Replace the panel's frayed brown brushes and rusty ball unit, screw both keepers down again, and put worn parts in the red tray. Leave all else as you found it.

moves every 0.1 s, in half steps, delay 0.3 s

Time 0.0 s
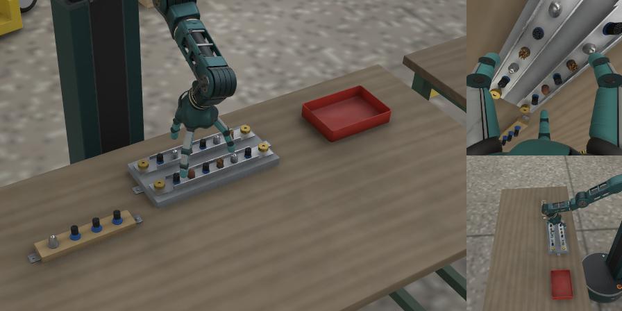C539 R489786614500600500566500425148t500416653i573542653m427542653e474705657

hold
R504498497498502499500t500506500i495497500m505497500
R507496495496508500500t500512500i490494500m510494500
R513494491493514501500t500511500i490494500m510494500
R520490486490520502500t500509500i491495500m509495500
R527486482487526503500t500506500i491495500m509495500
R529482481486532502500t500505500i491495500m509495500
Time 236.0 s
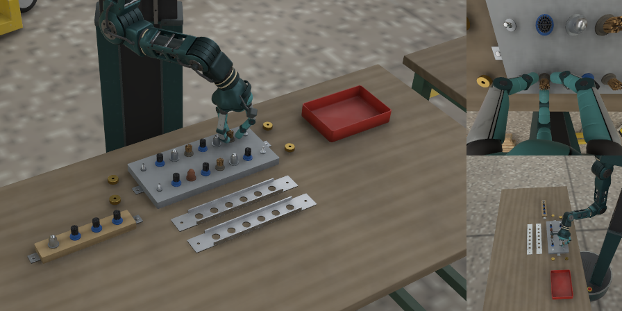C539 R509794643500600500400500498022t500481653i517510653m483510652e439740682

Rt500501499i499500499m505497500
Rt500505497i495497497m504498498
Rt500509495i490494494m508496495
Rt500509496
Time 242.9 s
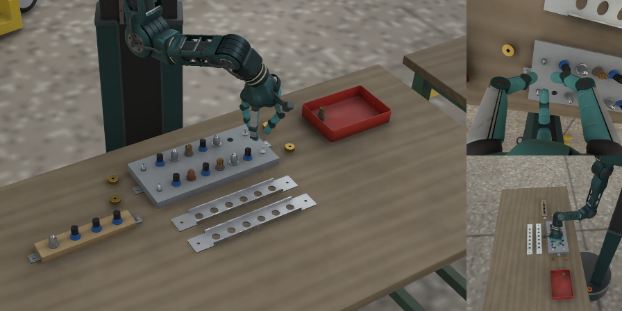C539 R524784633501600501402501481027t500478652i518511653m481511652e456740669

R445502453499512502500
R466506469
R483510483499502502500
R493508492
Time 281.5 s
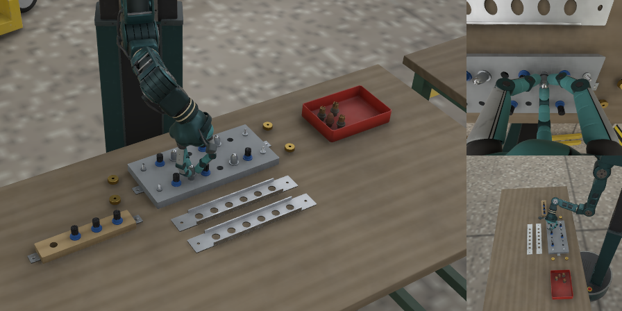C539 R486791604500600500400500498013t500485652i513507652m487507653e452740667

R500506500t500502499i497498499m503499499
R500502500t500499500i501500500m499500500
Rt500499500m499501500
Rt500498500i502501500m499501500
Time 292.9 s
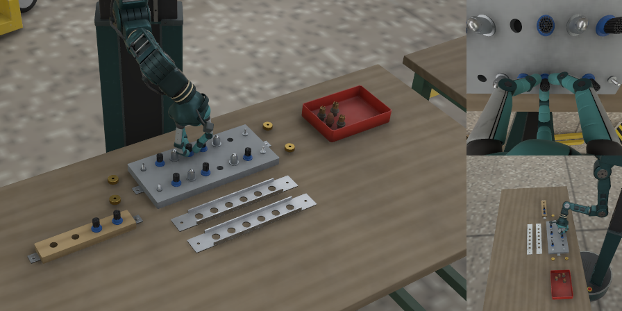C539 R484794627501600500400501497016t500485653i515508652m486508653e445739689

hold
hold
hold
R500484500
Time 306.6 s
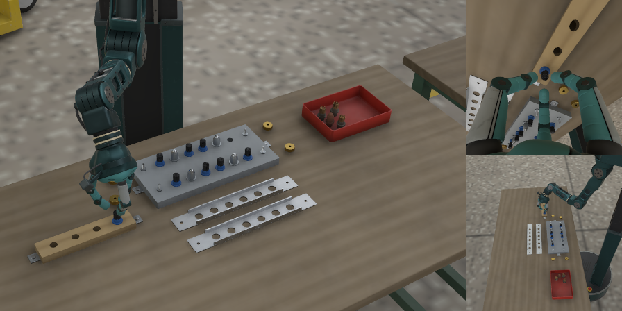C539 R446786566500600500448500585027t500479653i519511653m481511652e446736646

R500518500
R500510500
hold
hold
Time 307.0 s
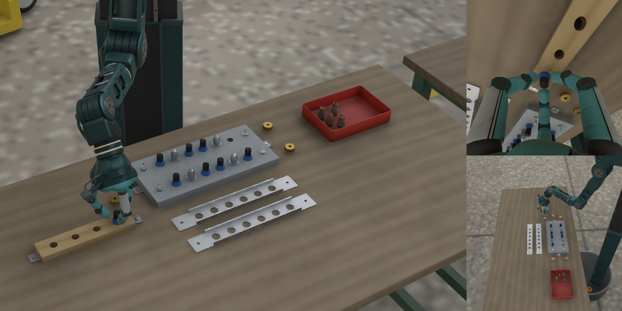C539 R446793566500600500448500585027t500479653i519511653m481511652e446736646

R500498500t500504500i497498500m502499500
Rt500506500i495497500m504498500
Rt500506500
Rt500506500i495497500m504498500
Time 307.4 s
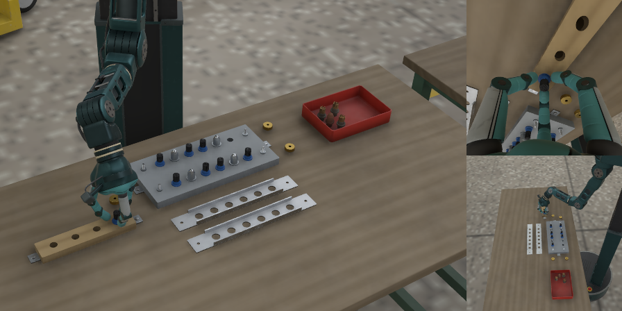C539 R446794566500600500448500585027t500479653i519511653m481511652e446736646

Rt500506500i495497500m504498500
Ri495497500m504498500
Rt500500499i499500499m502499500
Rt500505497i495497496m504497497
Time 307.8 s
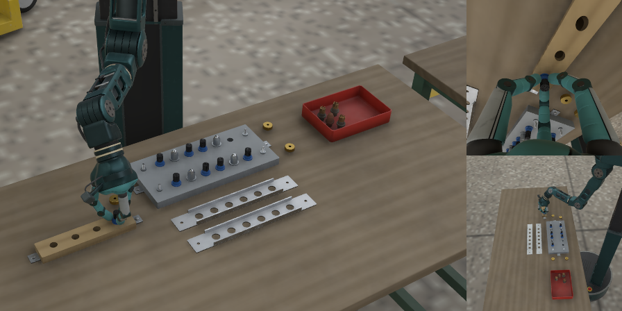C539 R446794566500600500448500585015t500486653i514508653m485509652e446736646

Rt500509495i490494494m508495495
Rt500511495i487493493m511494493
Rt500507497i491495496m507496496
Ri492495496
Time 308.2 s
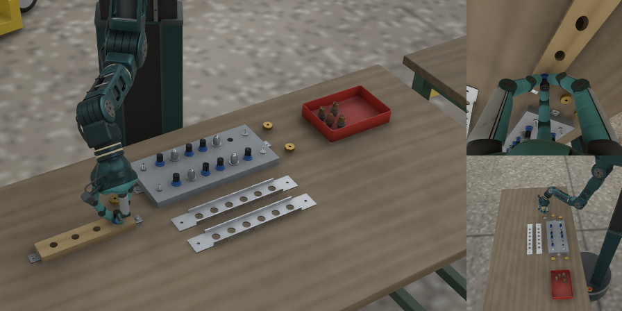C539 R446794566500600500448500585012t500487653i513507652m486508652e446736646

R500502500
Rt500507497
R500500500
hold
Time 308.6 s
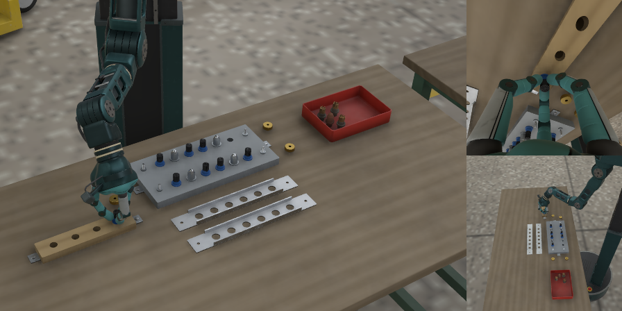C539 R446794566500600500448500585011t500487653i512507652m487508652e446736646

hold
R500492500
R500482500
R499468502
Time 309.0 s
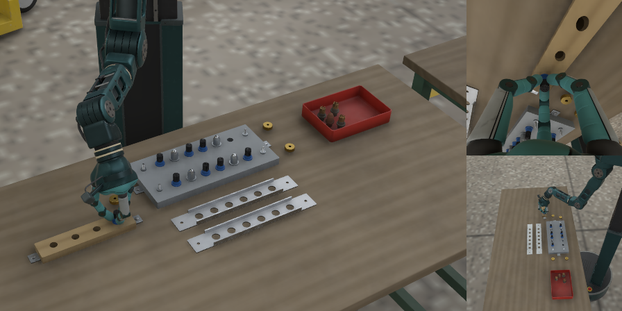C539 R446794566500600500448500585011t500487653i512507652m487508652e446736646

R502458504500498500500
R510452513500492500500
R523452526500486500500
R541466548502480501500
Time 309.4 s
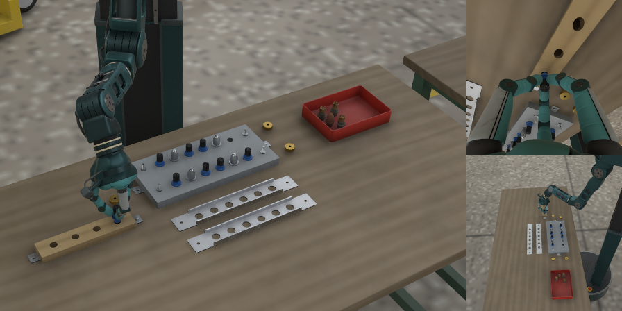C539 R446790566500600500448500585011t500487653i512507652m487508652e446736646

R555484568502476501500t500508496i491494495m508495496
R564494580500472500500t500509496i490494495m509494495
R567498583501470498500i489493494m511494495
R567500583501468498500t500510496
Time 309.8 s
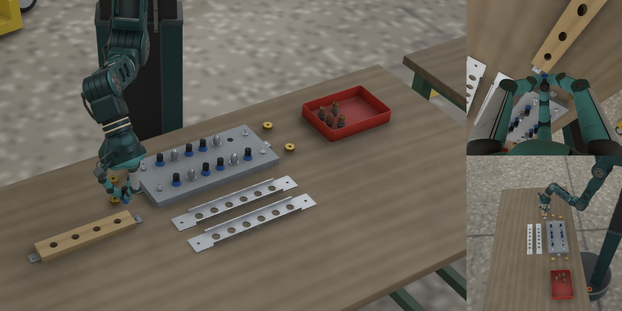C539 R453781573500600500438500579011t500487653i512507652m487508652e447737650

R565502581500468500500
R567502583501466498500
R568500581501466498500
R568500581501466498500
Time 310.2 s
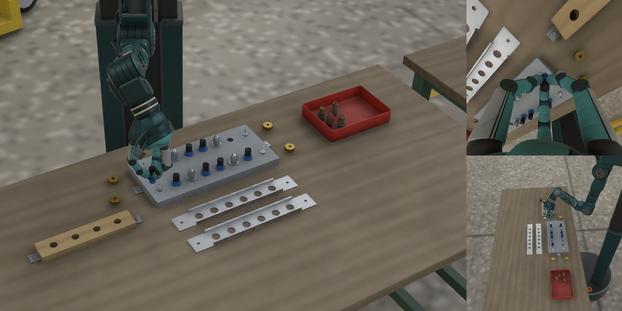C539 R466781591500600500422500563011t500488653i512507652m487508652e450740664

R567500583501466498500
R567500583501466498500
R565500581501466498500
R567500583501468498500
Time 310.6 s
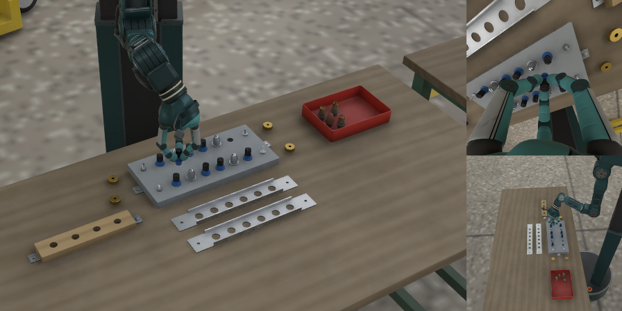C539 R481781608500600500409500542011t500488653i512507652m487508652e450741676

R567500583501470498500
R567500580501470498500
R564502577501474498500
R555510565501478498500
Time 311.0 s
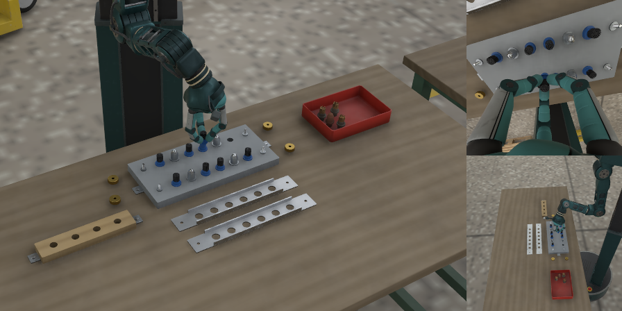C539 R495781625500600500402500519011t500488653i512507652m487508652e445740683

R542518550501484498500
R526526529501490498500
R511528512t500508496i491494495m509494495
R503518503501498498500t500507496i492495496m508495496
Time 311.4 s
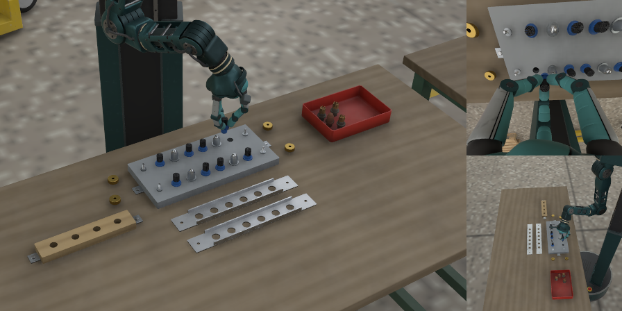C539 R507782640500600500400500501011t500488653i512507652m487508652e441740683

hold
Rm508495496
hold
R500500500
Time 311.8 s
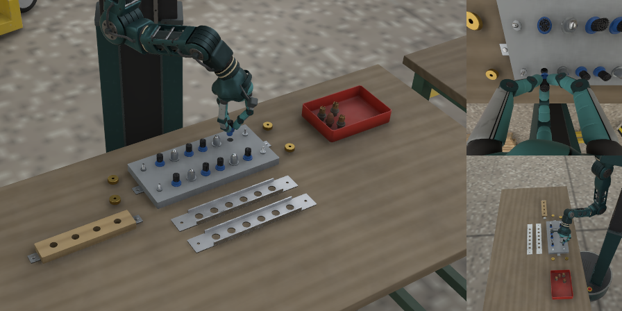C539 R509787643500600500400500497011t500488653i512507653m487508652e440740682

R500504500
R500508500
R501510498
R501510498
R501510498
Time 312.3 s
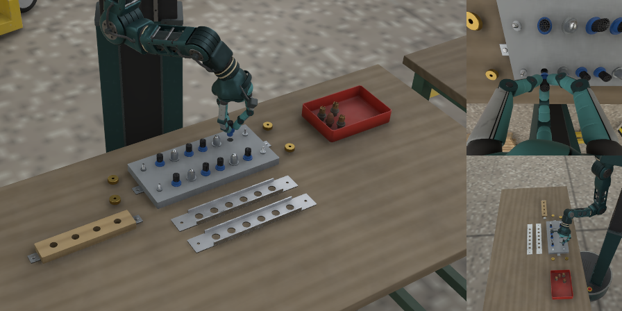C539 R509787643500600500400500497011t500488653i512507653m487508652e440740682

R500510500
R500510500
R500510500
R500510500
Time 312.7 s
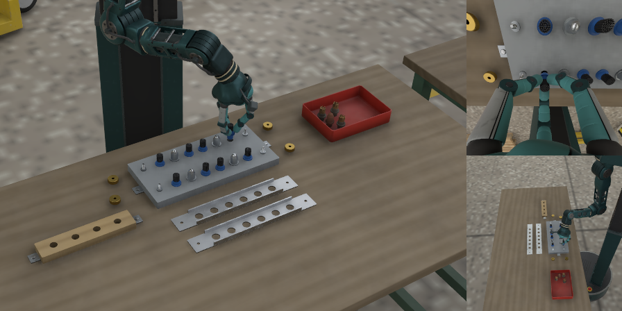C539 R510789643500600500400500497011t500488653i512507653m487508652e440740682

R500510500
R500510500
R500508500
R500508500
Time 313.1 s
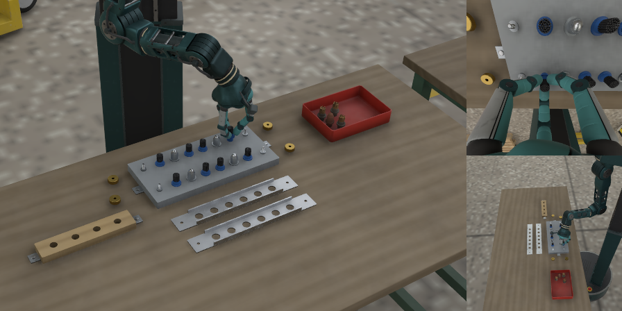C539 R510791643500600500400500497011t500488653i512507653m487508652e439740682

R500508500t500505498i494497497m506496497
R500506500t500502499i498499499m502499499
Rt500499500i501500500m499500500
Rt500499500i501501500m499501500
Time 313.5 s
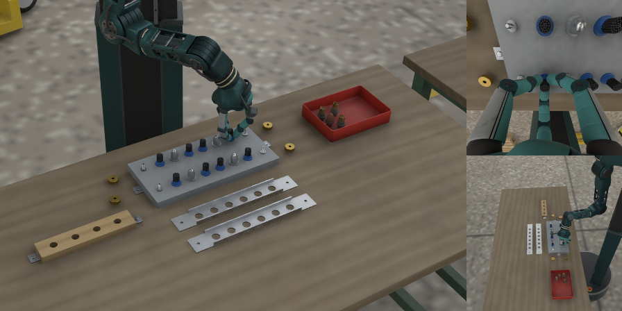C539 R510793643500600500400500498011t500488653i512507653m487508652e439740682

Rt500498500i502501500m498501500
Rt500498500i502501500m498501500
Rt500493500i504503500m495503500
Rm497502500
hold
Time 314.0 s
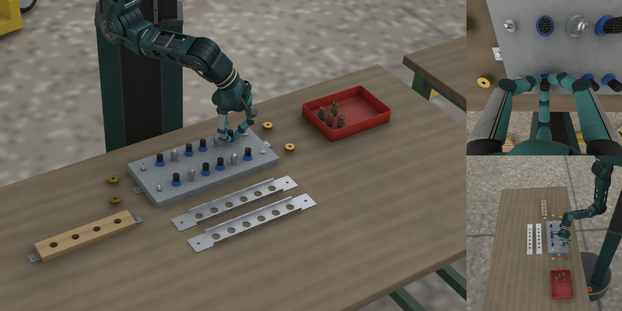C539 R510794643500600500400500497015t500485653i514508653m485509653e439740682

hold
Rt500500499
hold
hold
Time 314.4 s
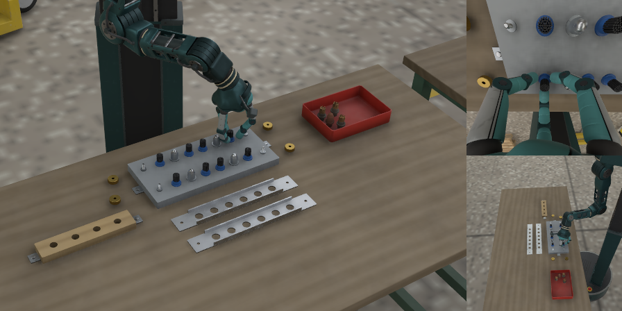C539 R510794643500600500400500497026t500479653i518510653m482511653e439740682

hold
R500486500t500497500i503501500m498501500
R500470497t500492500i507504499m493504500
R503460484t500487500i512507500m488507500
R506458467t500483500i515509500m485509500
R512470440t500482500i516509500m484509500
R518486417t500482500i516509500m484509500
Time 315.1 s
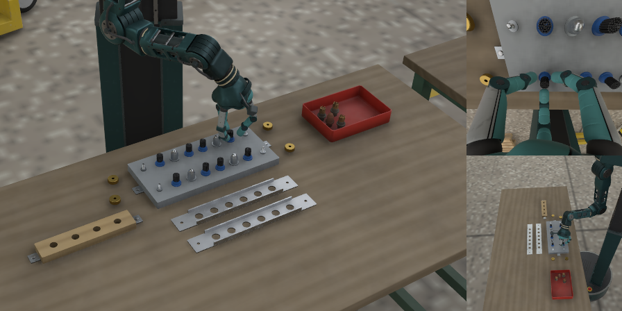C539 R510791643501600500400501497031t500476652i520512653m480512652e439740682

R521498401i512507500m488507500
R522500397t500493500
R522500397
R521498398
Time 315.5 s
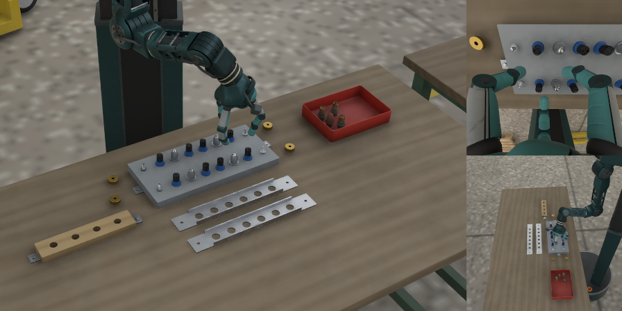C539 R512785631501600500400501498072t500455652i538522653m462522653e448741676

R519498397
R520500395
R522500397
R522500397
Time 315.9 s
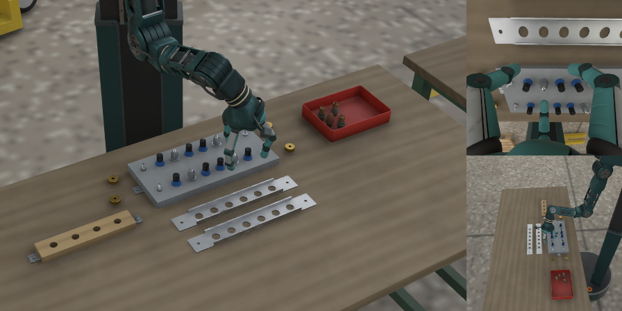C539 R516785610500600501400500497087t500448652i545526653m455526653e460739661

R521500401
R517504409
R512518428
R509530451
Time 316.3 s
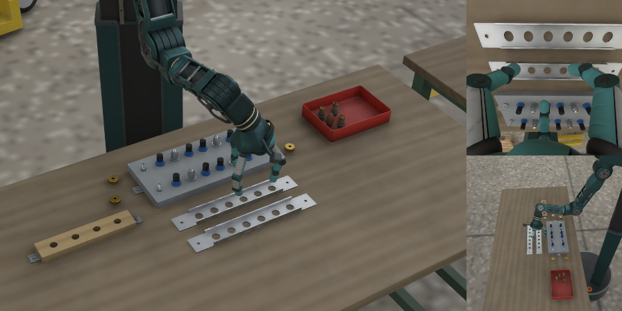C539 R521785588500600501400500497088t500448652i545526653m455526653e469733643

R505534475
R501530493
R499518502
R500506503
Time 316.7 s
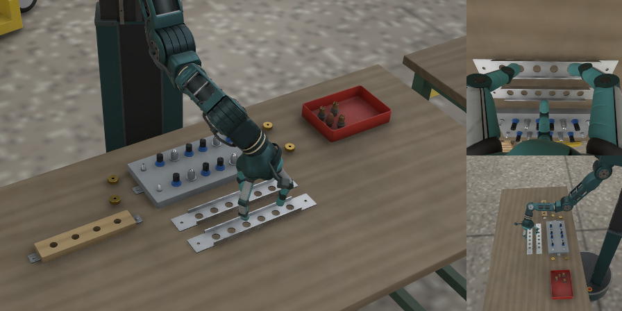C539 R524788572500600501400500497088t500448652i545526653m455526653e475723629

hold
hold
R501512498
R503522497
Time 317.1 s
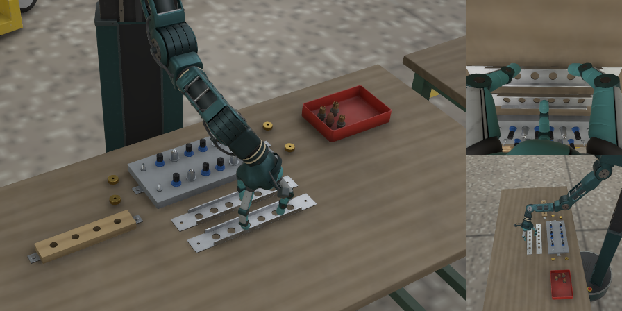C539 R524792571500600500400500497088t500448652i545526653m455526653e475722627

R503530497
R501530498
R500524500
R500514500
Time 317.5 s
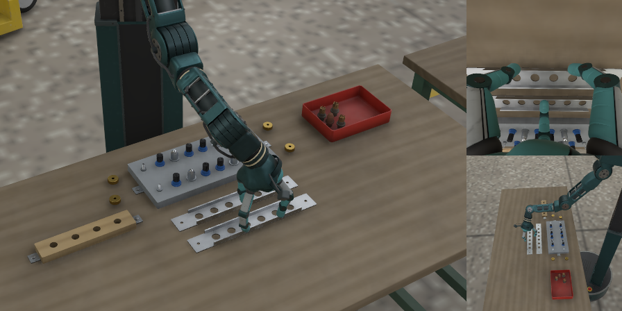C539 R524794571500600500400500498088t500448652i545526653m455526653e476721626

R500506500
hold
hold
Rt500503500i498499500m502499500
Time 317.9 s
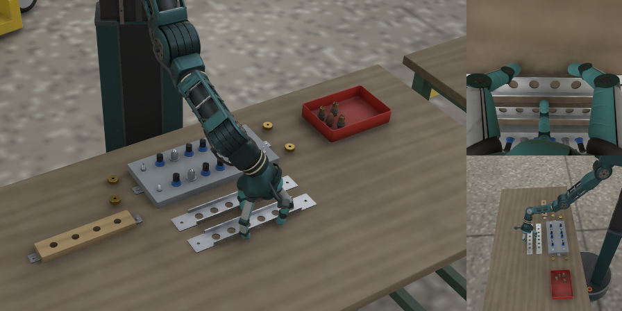C539 R525800570500600500400500497088t500448652i545526653m455526653e477719624

Rt500509500i493496500m507496500
Rt500512500i490494500m510494500
Rt500512500i490494500m510494500
Rt500512500i489494500m511494500
Rt500511500i490494500m510494500
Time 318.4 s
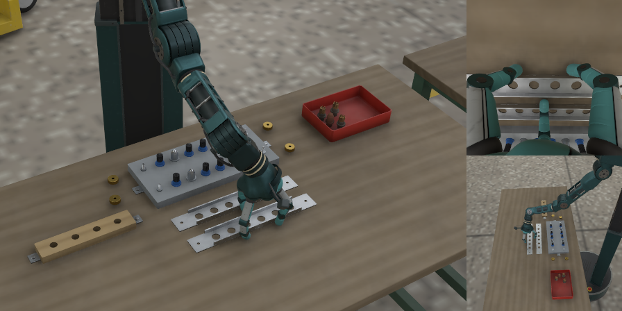C539 R525800571500600500400500497079t500453652i542524653m458524653e477719624

Rt500503499i496497498m505497498
Rt500505498i492496497m510494497
Rt500509496i488493495m515491494
Rt500509497i489494496
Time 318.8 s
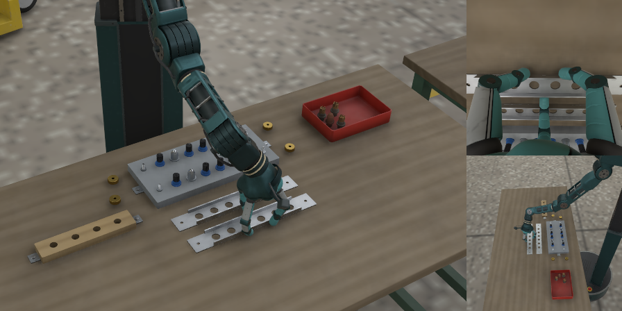C539 R525800571500600500400500498057t500465653i531518653m466520654e477719624

hold
R500500500
hold
hold
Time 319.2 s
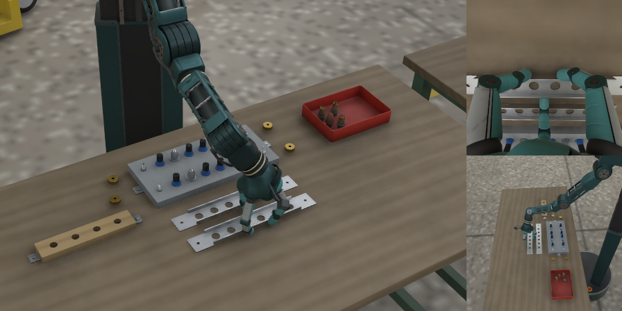C539 R525800571500600500400500497054t500467651i528516651m466520653e477719624

hold
hold
R500502500
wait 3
R500490500
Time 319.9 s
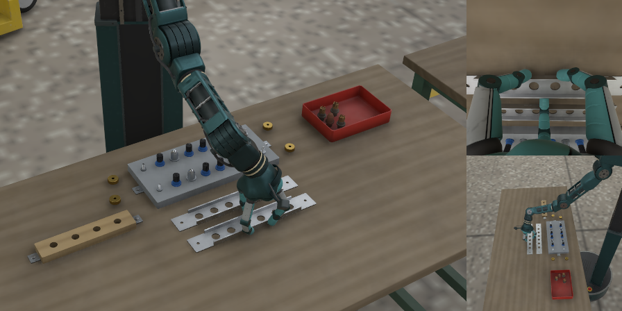C539 R525800570500600500400500497053t500467651i528516651m466520652e477719624

R500478500
R497456503
R494438508
R486436520
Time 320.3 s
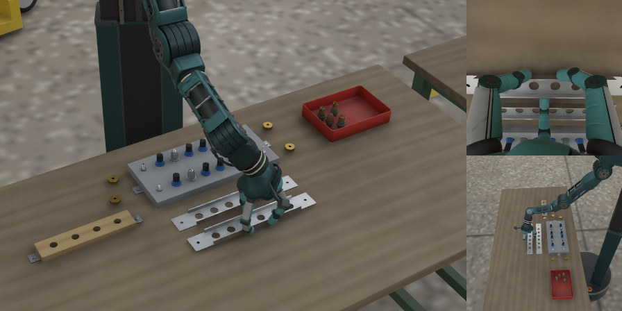C539 R525799570500600500400500497053t500467651i528516651m466520652e477719624

R479446532
R468466552
R460484565
R451496579
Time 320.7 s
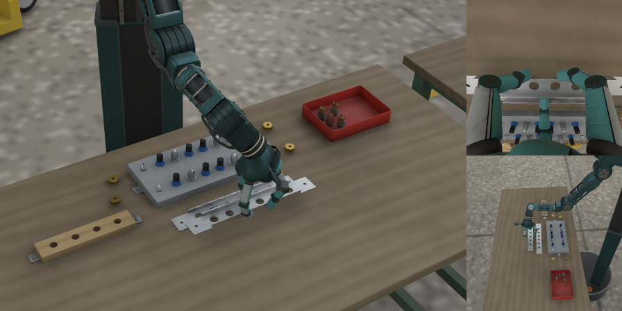C539 R523787573501600500400501497053t500467651i528516651m466520652e474724630

R447498588
R444498591
R447498588
R454500576
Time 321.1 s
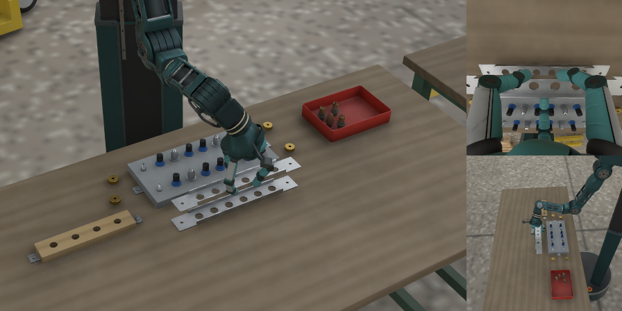C539 R514784588501600500400501498053t500467651i528516651m466520652e466733643

R462504562
R476510540
R486516520
hold
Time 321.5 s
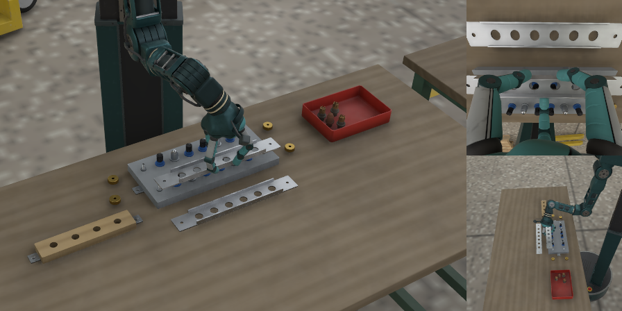C539 R504784604501600500400501497053t500467651i528516651m466520652e457739661

R499504502
hold
hold
R502500501
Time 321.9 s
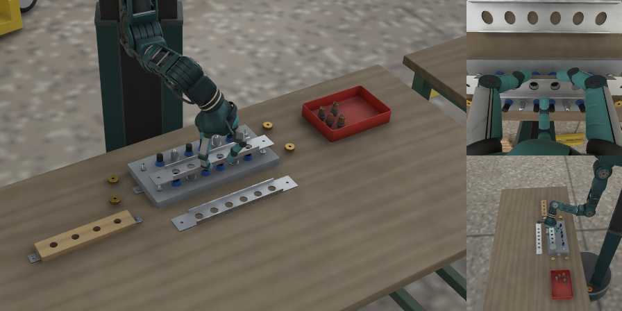C539 R500787609501600500400501497053t500467651i528516651m466520652e453740667

R502506501
R502510501
R500510500
R500508500500498500500
R500508500
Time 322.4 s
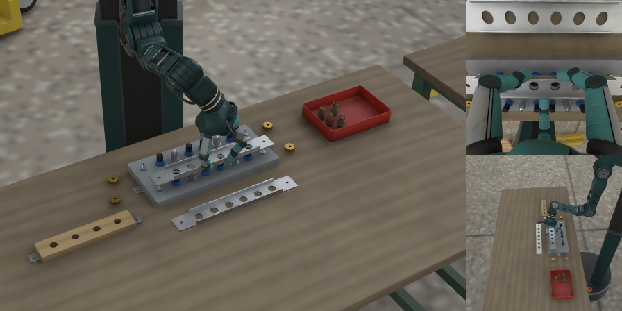C539 R501787609501600500400501497053t500467651i528516651m466520652e453740667

R500508500
R500510500
R499510502
R499510502
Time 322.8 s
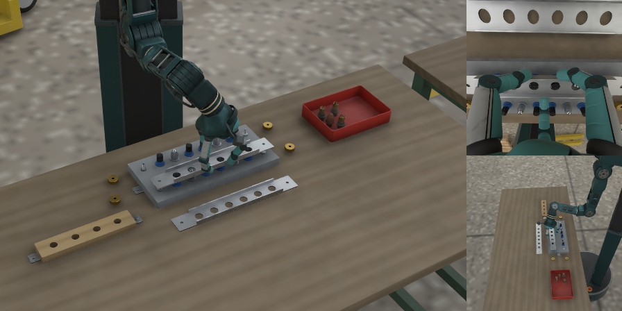C539 R501789610500600500400500497053t500467651i528516651m466520652e453740667

R500508500
R500508500
R500510500
R500510500
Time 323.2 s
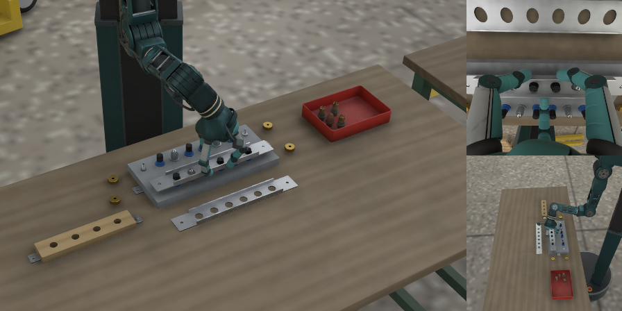C539 R501792610500600500400500497053t500467651i528516651m466520652e453740668

R500506500
hold
R500500500t500504499i494496498m513493496
Rt500496500i502501500m504497498
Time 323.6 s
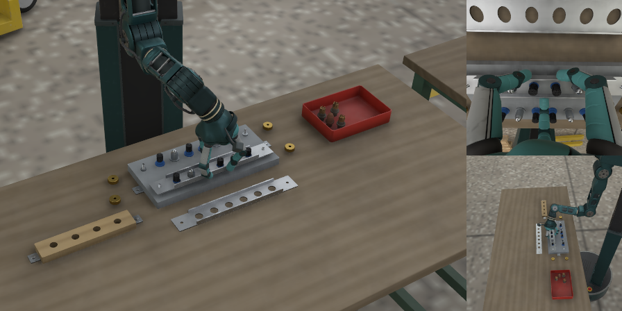C539 R501794610500600500400500497053t500467651i528516651m466520652e453740668

Rt500487501i512507501m495503500
Rt500484501i515508501m492505500
Rt500486501i515508501m491505500
Rt500494500i507504500m494503500
Ri502501500m498501500
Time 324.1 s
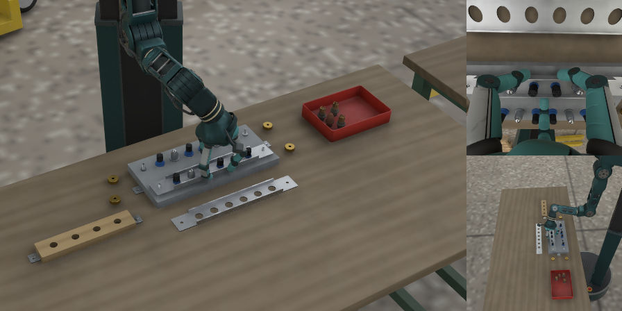C539 R501794610500600500400500497059t500463651i531518651m465520652e453740668

hold
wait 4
R500486500t500497500i502501500m498501500
R501470498
R507458488
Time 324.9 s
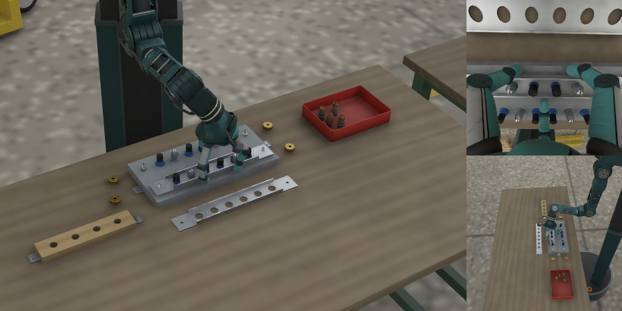C539 R501794610500600500400500497083t500450652i543525652m457525652e453740668

R516458474
R529470451
R541486430
R546496421
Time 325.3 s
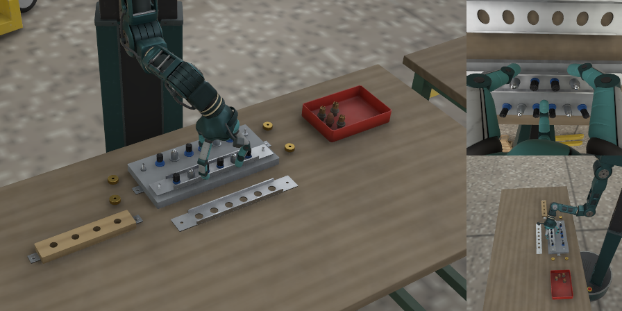C539 R501789609501600500400501497086t500448652i544526652m456526652e454740666

R545504426500502500500
R535516444
R522528464
R511532483
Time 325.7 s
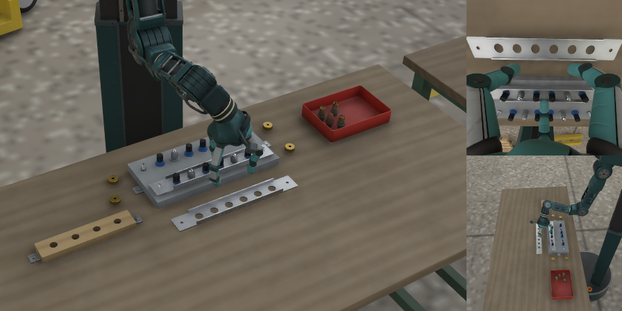C539 R509785596500600501400500497087t500448652i545526652m455526652e461737653

R504528495
R500518500
hold
hold
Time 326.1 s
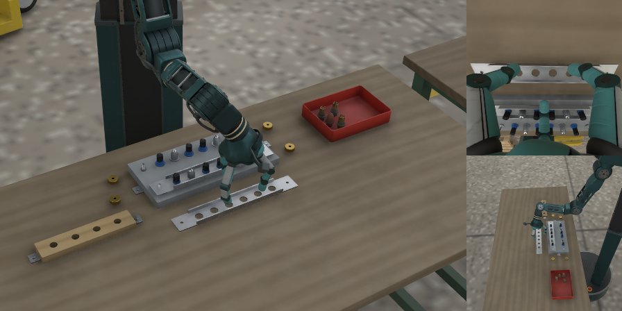C539 R514790587500600501400500498087t500448652i545526652m455526652e466734645

hold
R501510498
R501522496
R503528497
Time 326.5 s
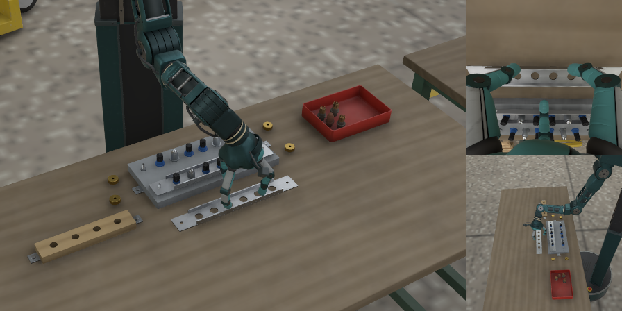C539 R514792587500600500400500498087t500448652i545526652m455526652e465734645

R501530498
R500524500
R500516500
hold
